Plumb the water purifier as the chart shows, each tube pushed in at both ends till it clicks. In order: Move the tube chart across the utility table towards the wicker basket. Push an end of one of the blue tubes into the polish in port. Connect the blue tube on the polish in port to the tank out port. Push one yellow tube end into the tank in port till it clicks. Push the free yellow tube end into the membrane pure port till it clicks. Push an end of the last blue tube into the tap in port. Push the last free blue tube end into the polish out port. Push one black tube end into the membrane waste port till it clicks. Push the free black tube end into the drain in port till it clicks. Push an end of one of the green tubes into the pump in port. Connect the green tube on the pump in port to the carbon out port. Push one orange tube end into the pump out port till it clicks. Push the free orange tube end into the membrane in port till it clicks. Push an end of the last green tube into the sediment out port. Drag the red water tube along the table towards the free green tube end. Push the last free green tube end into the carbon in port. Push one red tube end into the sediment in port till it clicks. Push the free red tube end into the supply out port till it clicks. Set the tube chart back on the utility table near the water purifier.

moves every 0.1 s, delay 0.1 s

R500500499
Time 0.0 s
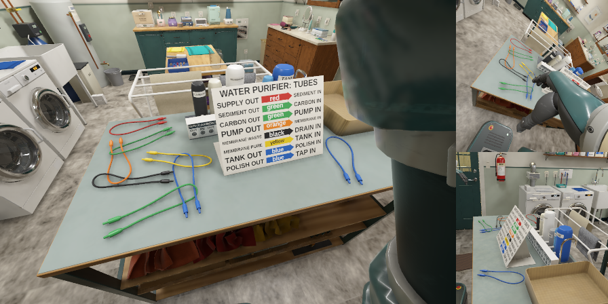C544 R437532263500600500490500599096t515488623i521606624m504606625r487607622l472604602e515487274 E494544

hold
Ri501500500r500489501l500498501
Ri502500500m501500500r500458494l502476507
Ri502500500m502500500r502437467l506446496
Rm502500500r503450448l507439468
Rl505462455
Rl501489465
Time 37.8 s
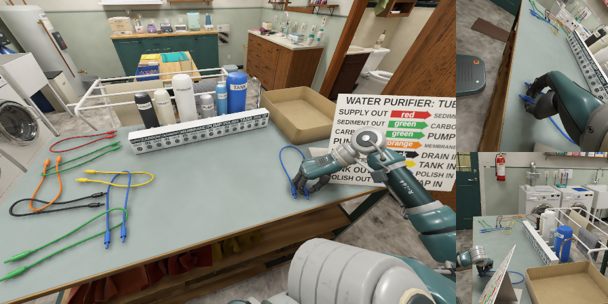C543 R566621332499600494400500507011t515534623i524560624m506561624r490540565l479539559e609594261 E464543

Rt502517494i498491498m500492497r500500497l501500497
Rt503519493i498490497l501500497
Rt502516494i499492497r500500497
Rt502512496i499493498m499495499r500500497l501501498
Rt502513496l500500498
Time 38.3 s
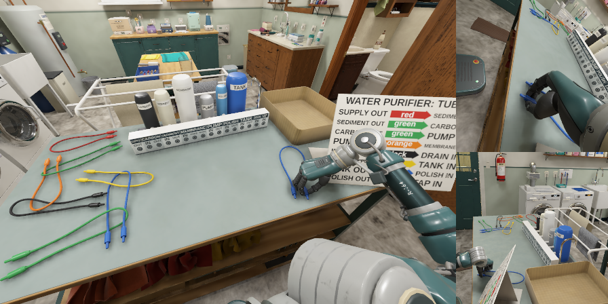C543 R566622332499600494400500507008t515536623i523559624m507559624r490540561l479540556e609594261 E464543

Rt502514495m499494498r500500497l500500498
Rl500500498
Rr500501497l500501498
hold
hold
R497487500i499492497r500501499l500501499
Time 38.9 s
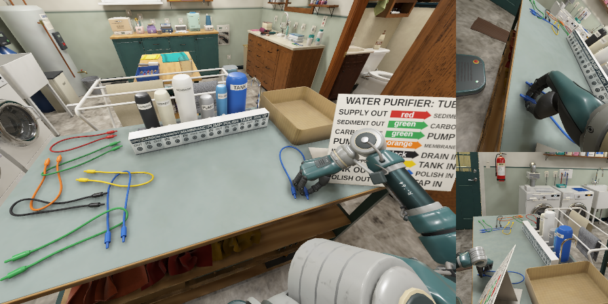C543 R566621332499600494400499507009t515535623i523559625m506559624r490541557l479540552e610594261 E464543

R495473501501498500500e501496510
R488468502503488500500e502490520
R483474502504478500500t502515495i499491497m500493497r499501499e506477526
R479482503505472500500
R478488503505470501500
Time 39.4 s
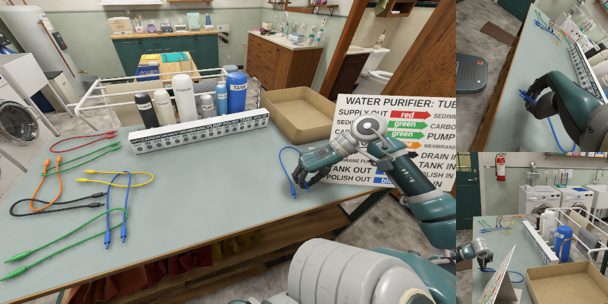C543 R560609333500600499402500480008t515535623i523559625m506559624r490542556l478541551e611586270 E464543

R478492504506470501500
R479494504507470501500e496488529
R479496504508470501500e495490527
R480496504509471502500e494488526
R481497504509471502500e495487523
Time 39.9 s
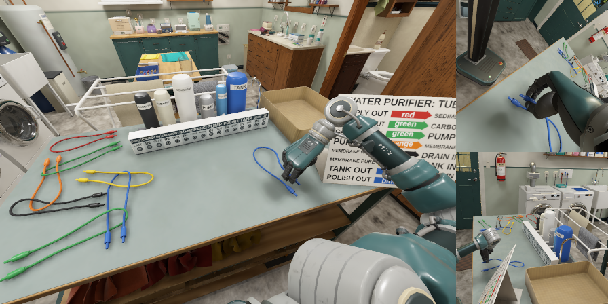C543 R550607336496599510423503436008t515535623i524559625m506559624r490542556l478541551e610578285 E464543

R482498504510471501500e494487522
R483499504511472500500e494487520
R484498504512472498500e494485519
R485499503511472498500e493485519
R486499504510471498500e492485519
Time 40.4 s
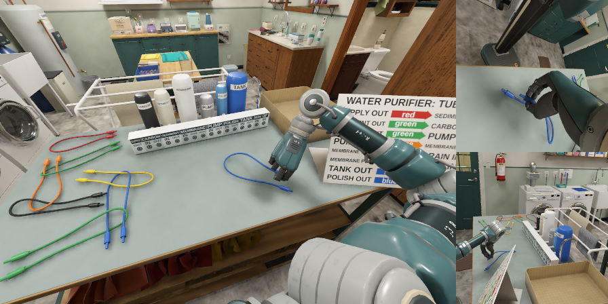C543 R541605339487596525470520407008t515535623i524558625m506559624r490542556l478541551e606571296 E464543

R486500505509471499500
R486499505508471499500
R487499505507471498500
R487499506507470498500
R488500506507470497500
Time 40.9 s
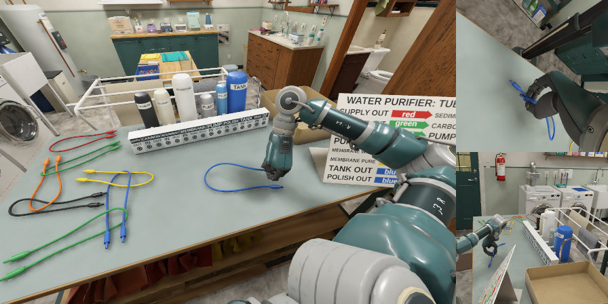C543 R533605343475593528521533408008t515535623i524558625m506559624r490542556l478541551e601562306 E464543

R488500506508471496500
R489500507508471496500
R489499508507471495500
R489499509506471494500e486485514
R489499510505471493500e486483514
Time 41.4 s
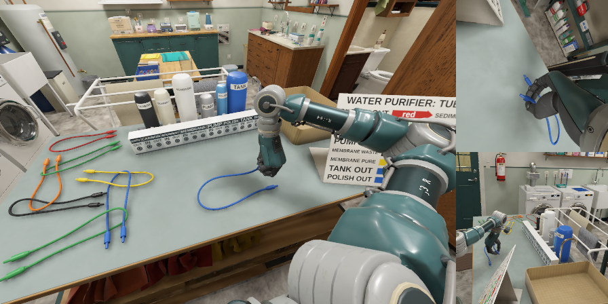C543 R527606347469592524567539437008t515535623i524558625m506559624r490542556l478541551e594555314 E464543

R489500510505470493500
R490500511505470493500
R490500512505471493500
R490499513505471492500
R489500514504471491500
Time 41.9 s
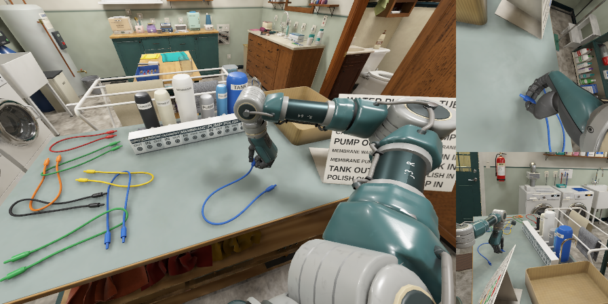C543 R522606353471595515594531484008t515535623i524558625m506559624r490542556l478541551e587549321 E464543

R489500515504471490500e485488510
R489500518503472490500
R489500521503473490500
R487501530501481488500
R485502539500491487500
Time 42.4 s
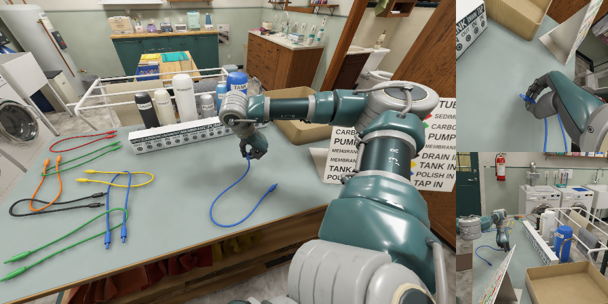C543 R516607365484598508595513530008t515535623i524559625m506559624r490542556l478541551e576543327 E464543

R485502540499498490500
R488502532499500495500
R495500518
hold
hold
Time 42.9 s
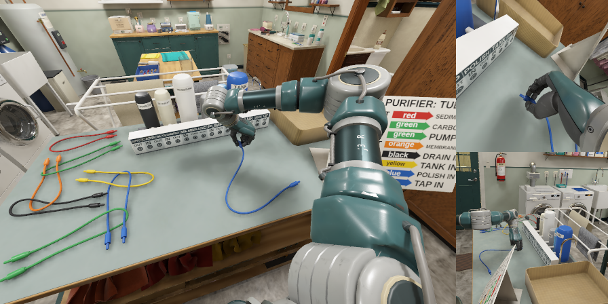C543 R512608378494600506595504532008t515535623i524558625m506559624r490542556l478541551e565540332 E464543

R499499498501500500500
hold
hold
hold
hold
Rt503516495i498490497m499493498r500501500
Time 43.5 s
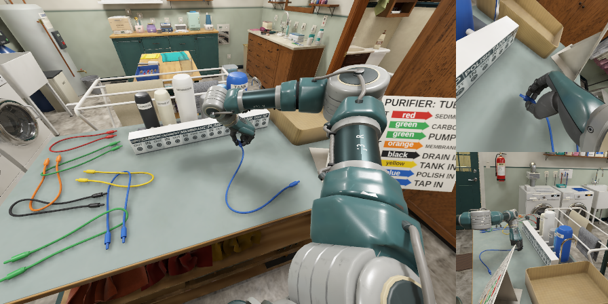C543 R512608378494600506595504532008t515535623i523558625m506559624r490542556l478541551e564540333 E464543

R501499498
hold
R501499498
R500499498
hold
hold
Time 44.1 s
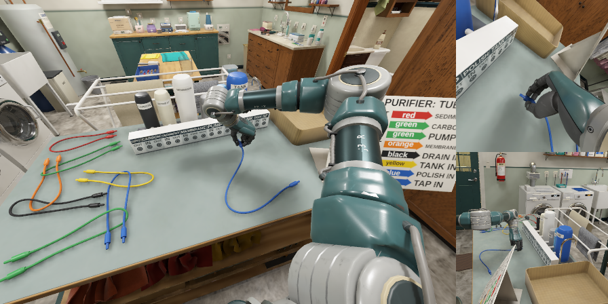C543 R513608378494600506595504532008t515535623i523558625m506558625r490543556l478541551e565540332 E464543

hold
R495502508e490497503
R491506519499498499500
R487510527499497499500
R486512530499497500500
R487510529499497500500
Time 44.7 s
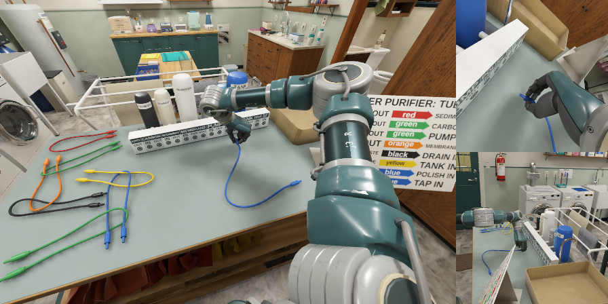C543 R507612390494600504594504535008t515535623i523558625m506558625r490543556l478541551e556540336 E464543

R489508525t501516494i499490496m500494497
R491505520
R493503516
R496501509
hold
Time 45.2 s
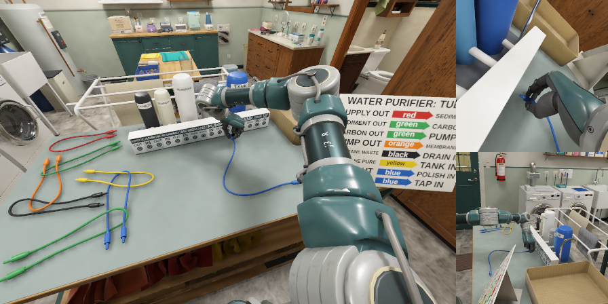C543 R504615399495600503593504536008t515535623i524558625m506559625r490543556l478541551e547542338 E464543

hold
hold
R498499504
R497499508501502500500
R496500509
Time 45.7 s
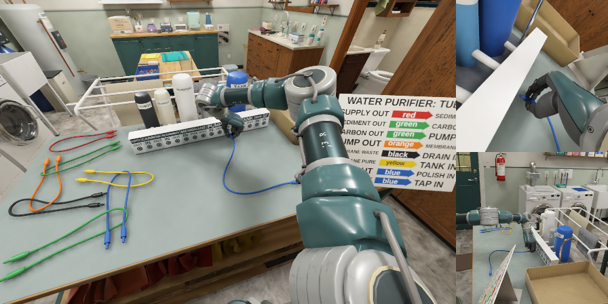C543 R503615401494600504594504535008t515535623i524558625m506559625r490543556l478541551e545543339 E464543

R497499507
R498499506
R498499504
R499499502
hold
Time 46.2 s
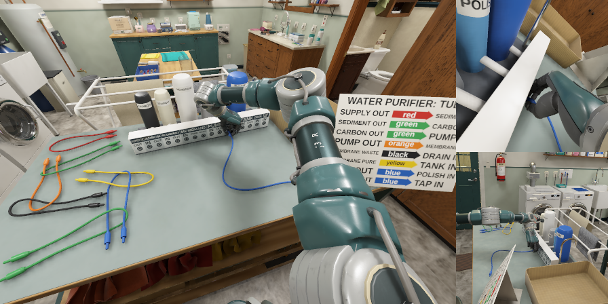C543 R502615404494600504594504535008t515535623i524558625m506559625r490543556l478541551e541544339 E464543

hold
R500499499501501500500t503520493i498488496m500491496
R500499499501502500500t504528487i497484493m499487493
R499499500500502500500t505529486m499486493
R498499501500503500500t505531485i496482492m499485492
R497499503500504500500m500485493
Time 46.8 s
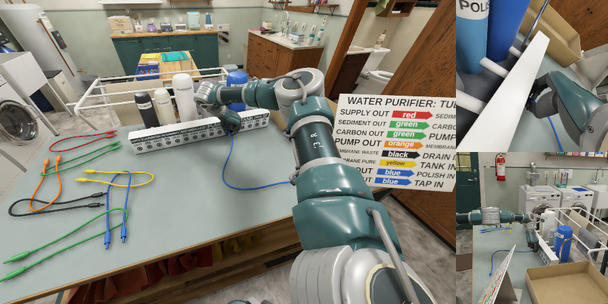C543 R502615405495600505595504532007t514536623i524557625m505558625r490543556l478541551e540544339 E464543

R497498505501505500500
hold
R498499502
hold
hold
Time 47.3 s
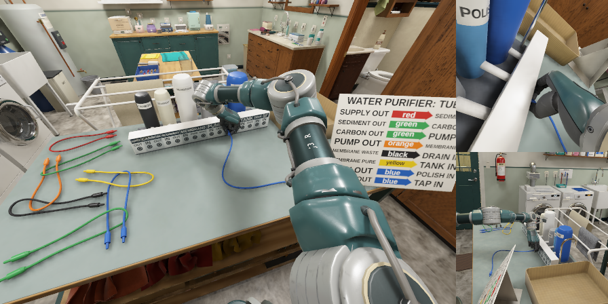C543 R501615406495600505596503527007t513536623i523557625m507559625r490543556l478541551e537545340 E464543

R499499499t505524490i498487494m499488494
R500499498t502508497i499495498m500496498
R500498498500501501500t500499500i500501500m500501500
R500498498i500501500m500501500
R500499497501501500500t500499500i500502500m500502500
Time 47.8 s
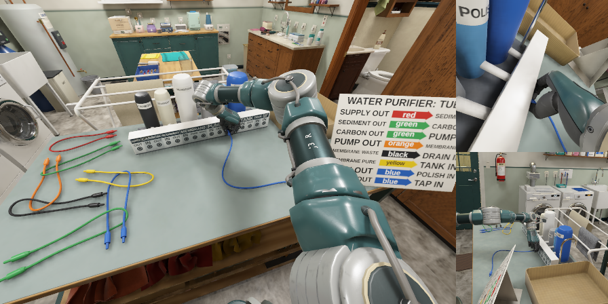C543 R501615406494600505596504526010t513534624i523559625m507560625r490543556l478541551e538545340 E464543

R500499495502502499500t500498500i500502500m500502500
R501500490503507499500t500496500i500504500m500504500r500499501l500499501
R503501486505512499500t501496500i500504500r500500503l500499504
R503502483506515499500r500499504l500499503
R503501484505514498500t501499501i501502500r500499503l501499506
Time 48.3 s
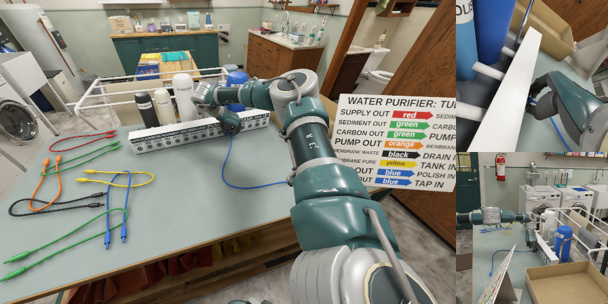C543 R502615402497599512599502515019t514530624i523563625m507564625r490543558l478540554e539544339 E464543

R502500490503509499500t501499501m499500500r500497504l501499504
Rr500498504l501499504
R500500498500501500500r500498503
Rt500503500i500498500m500497500r500500503
Rt500506500i500496500m500495500
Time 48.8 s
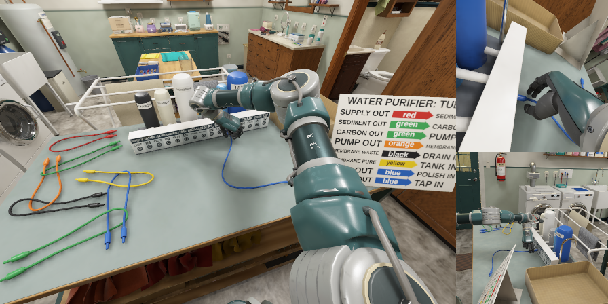C543 R503616399499599516600500503020t515529625i524564625m506564625r490539564l479539559e539545340 E464543

Ri500496500m500495500
Rt500505500i500496500m500495500
Rt500505500i500496500m500495500
Rt500505500i500496500m500495500
Rt500505500i500495500m500494500
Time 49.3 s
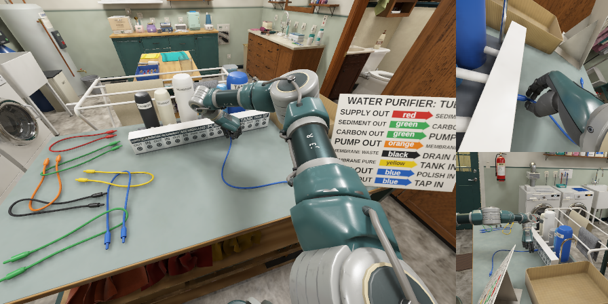C543 R503616399499599516600500503006t515537625i524558625m506557626r490540566l479539559e539545340 E464543

Rt500506499i500495500m500494499
Rt500507499i500495500m500493499
Rt500506499i499499500m500496498
Rt501519494i498493497m499490495r500501499l500500499
Rt503532486i496487494m498484491r500500497l500500497
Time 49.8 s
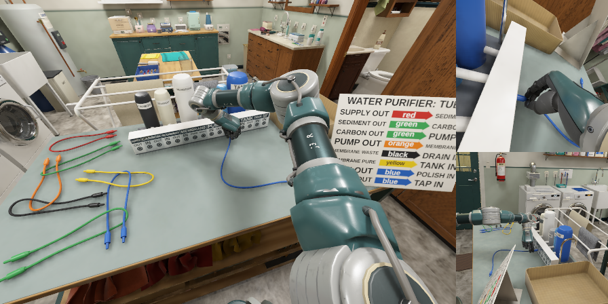C543 R503616399499599516600500504003t516537626i524555626m507556627r490540566l479539559e539545340 E464543

Ri497486494m499483491l501500497
Rt503524490i498490496m501486493r500500497l501501497
R500499498t505528488i498489495m505487493r500500497l501501498
R501499499t504525490i498491496m505488494l501501498
Rt502521493i498492497m502489495r500500497l500500498
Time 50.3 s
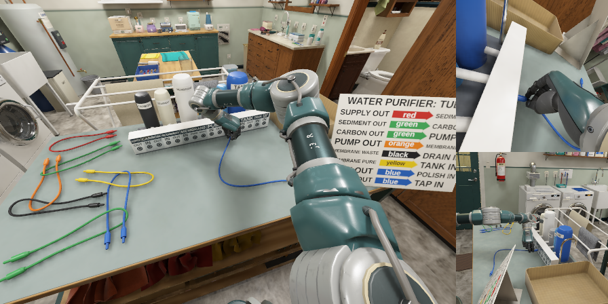C543 R503616399499599515600500504001t515538625i524554625m506554627r490540561l479540555e539545340 E464543

R502500501t501524490i498490496m499488494l500500498
Rt502528488i497488495m498486492r500501497l500500498
Rt502531486i496486494m497484491l500501498
Rt502534483i496485493m496483490
Rt502537481i496483492m495482490r500501499l500501499
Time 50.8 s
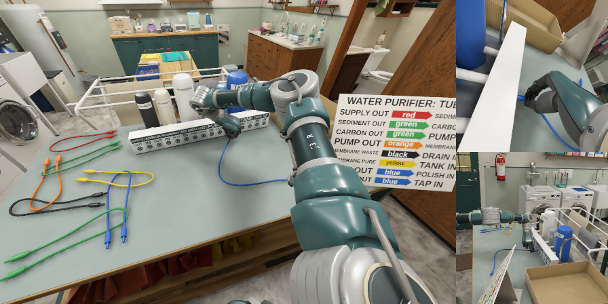C543 R503616400499599515600500504001t517538626i524555626m509553626r490541557l479541552e539545340 E464543

Rt503539480i496482492l500501499
R500499501m496481489r499501499
Rt503537481i493486494m497481489r499501499
R498499502501501500500t502533485i493489496m498483491
R497499504501504500500t502527489i495491496m499486493r500501501l500500501
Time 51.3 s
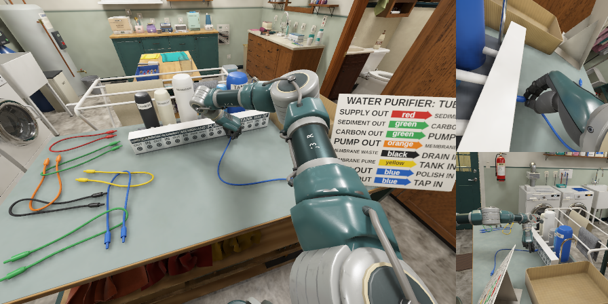C543 R503616400499599515600500503000t515538625i524552625m506554626r490542556l478542551e538545340 E464543

R497500506501508501500t502522492i498492497m500490495r500500502l501499502
R495500509502509501500t501516495i499495498m501492496r500500503
R494499510502507501500t501513496i500497499m502494497r500499503l501499503
R495499509502504501500r500499503
R496498508l500499503
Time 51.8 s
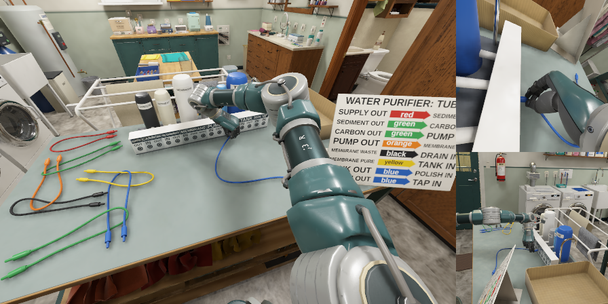C543 R502616402501599516600500492001t515539625i524555626m506555627r490542560l479541554e533547342 E464543

R496498507r500499502
R496497507
hold
R497497507
R498498506
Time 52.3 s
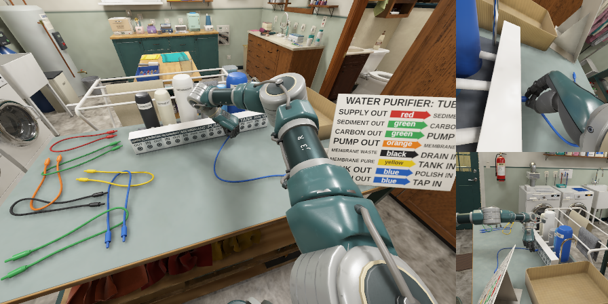C543 R501615403501599516600501491001t515539625i525555626m506555627r490540562l478540556e533547341 E464543

R498498504i498494498
R497498504
R496498504
R496499503
R497500503501498500500
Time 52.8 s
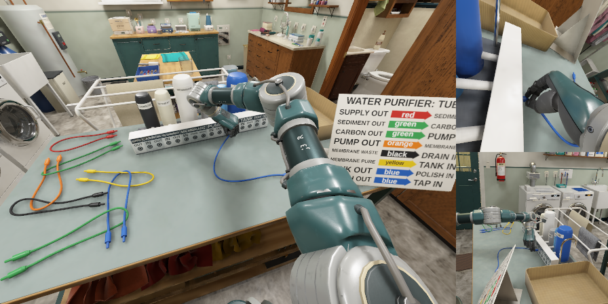C543 R501615402501599516600501491001t515539625i524556626m506555627r490540562l478540556e532546341 E464543

R500501501501493500500
R503502500500489500500e512494499
R504502498500490500500
R503501497500493500500
R502501498
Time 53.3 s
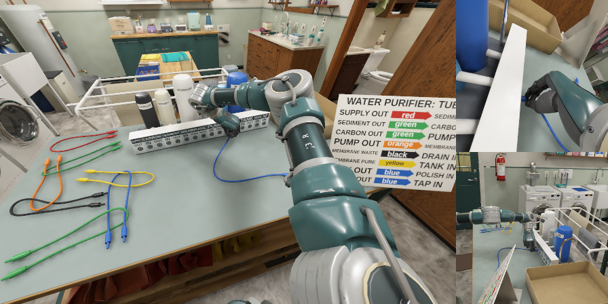C543 R503615401499599516600500505001t515539625i524555626m507555627r490540562l478540556e538544340 E464543

hold
R500500499500500500500t500514496m499491496
Rt501515495i498494498
Rt500512496i499495498m499492496
R500500500500502500500t500503497i500502499m500499497r500500501l501500501
R499500501t500492499i501511500m500509498r500500502l500500502
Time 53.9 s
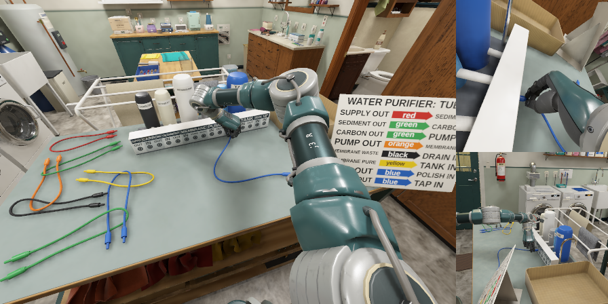C543 R503615401499599515600500504003t515538625i524555625m507556626r490540563l479540557e538544340 E464543

Rt500486499i501515500m500513498r500500502
R498499499t500485500i500512500m500513500r500500502l500500502
R498499497t500491500i499506500m500507500r500500502
R499495495500498500500t500497500
R502484492499494500500
